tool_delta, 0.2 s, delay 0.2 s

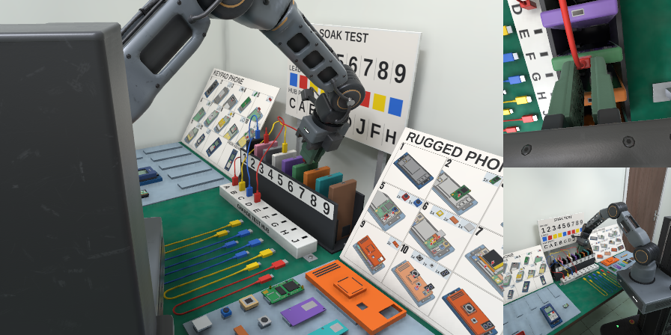R 137 332 854, -23 89 39, 85 -1 52, 11. Base. Camera 1307, 0 39 92, 100 0 0

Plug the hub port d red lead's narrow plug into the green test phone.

R494501513501498500489 B500500500
